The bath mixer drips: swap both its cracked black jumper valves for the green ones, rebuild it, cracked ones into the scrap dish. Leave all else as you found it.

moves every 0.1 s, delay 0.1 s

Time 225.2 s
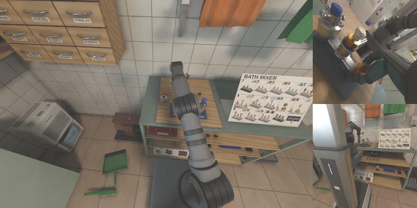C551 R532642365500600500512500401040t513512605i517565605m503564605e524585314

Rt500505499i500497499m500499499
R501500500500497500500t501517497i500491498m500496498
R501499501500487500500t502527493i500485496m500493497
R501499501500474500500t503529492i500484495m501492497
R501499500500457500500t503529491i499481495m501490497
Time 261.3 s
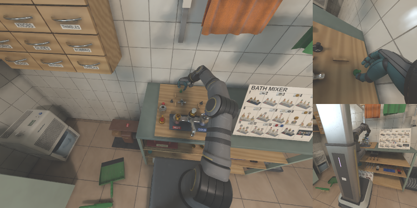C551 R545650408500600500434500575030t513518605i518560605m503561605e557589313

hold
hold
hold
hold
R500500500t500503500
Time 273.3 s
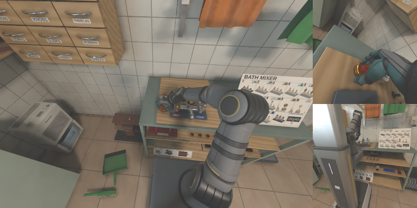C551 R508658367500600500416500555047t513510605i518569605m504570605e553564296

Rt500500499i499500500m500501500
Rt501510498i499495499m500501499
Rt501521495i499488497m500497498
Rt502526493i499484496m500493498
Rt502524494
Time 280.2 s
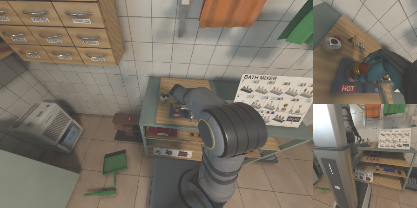C551 R531641365499600500561501579034t513516604i519562605m504562605e530553275

R500500501499564499500
R500500501499564499500
R500500501499564499500
R500500500499564499500
R500500500499564500500
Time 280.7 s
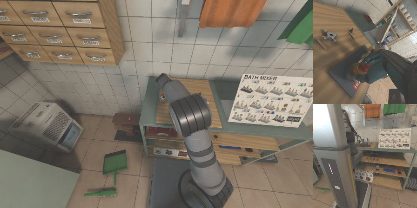C551 R532641365499600501600501492034t513516604i519562605m504562605e517563290

R500500500499563500500
R500500500499563500500
R500500500499563500500
R500500500499558500500
R500500500499549501500
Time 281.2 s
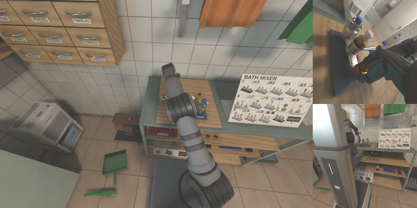C551 R532641365500600501548501413034t513516604i519562605m504562605e517579308

R500499500499534501500
hold
R500500500499506500500
hold
hold
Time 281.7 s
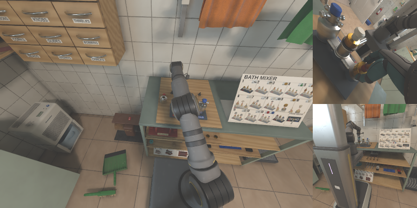C551 R532642365500600500511500401034t513516605i519562605m504562605e523584313

Rt503526493i498482495m500493498
R501499500t501513498i499491498m500497499
R501498499500498500500t500499500i501500500m501500500
R502497499500487500500i501501500m500501500
R502496500500472500500t500499500i500501500m500502500
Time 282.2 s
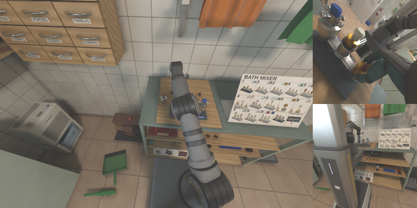C551 R532641364500600500513500401037t513514605i519563605m504563605e523584313

R501493501500456500500t500499500i500502500m500502500
R500490501500445500500t500498500i500503500m500503500
R500489500501438500500t500495500i500505500m500505500
R501490500501436500500t499496500i499504500m500504500
R501493501500435499500t499498500i499502500
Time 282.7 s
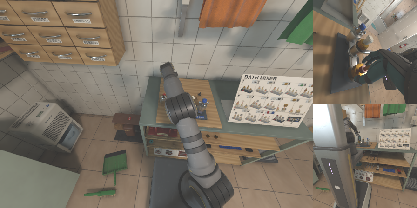C551 R532638365499600500577501436045t513510605i519568605m504568605e517576305

R500497501500435499500
R499500501500435499500
R499502500501435500500
R499504500501435500500
R498507500500435500500
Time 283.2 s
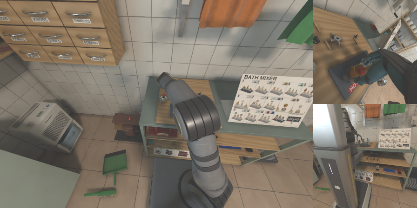C551 R532637365500600500595500530047t513509605i518569605m504569605e519560286

R498510500500436500500
R499511499500438501500
R500508499500447501500
R500503499501458501500
R500500500501466501500
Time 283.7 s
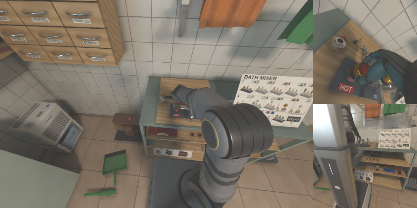C551 R531642365500600499533501595047t513509605i518569605m504569605e532552275

R501500500501469501500
R502500501500469500500e521500502
R502500501500469500500
R501499501500469500500
R500498500501468501500
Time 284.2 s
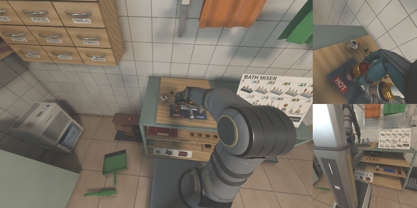C551 R531642365501600499485501599047t513509605i518569605m504569605e539552274

R499499500500460501500
R499499500500449501500e531511521
R500499501500440501500
R501499500501436501500
R501500499500435501500
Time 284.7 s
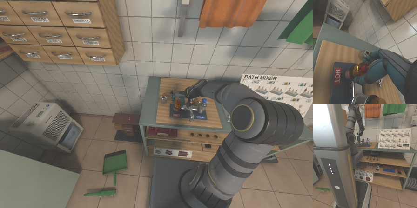C551 R531641365500600500424500565047t513509605i518569605m504569605e551555281

R501501499500435500500
R502501499499435500500
R502501499499435500500
R502501499499436499500
R502502499500436499500
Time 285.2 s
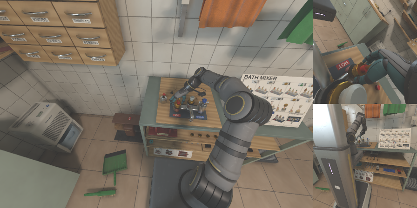C551 R531641364499600501405499470047t513509605i518569605m504569605e561569299

R502501499500436499500
R502501500500436499500
R501501500500442498500
R501501500500451498500
R501500500500467498500
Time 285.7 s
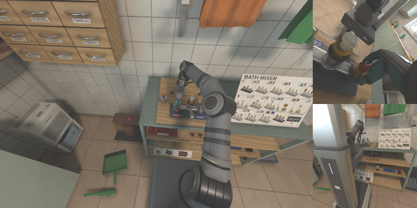C551 R532641364498600501469500405047t513509605i518569605m504569605e553584313

R501500500499483498500
hold
R500500500500499499500
hold
Rt500502500i500499500m500499500
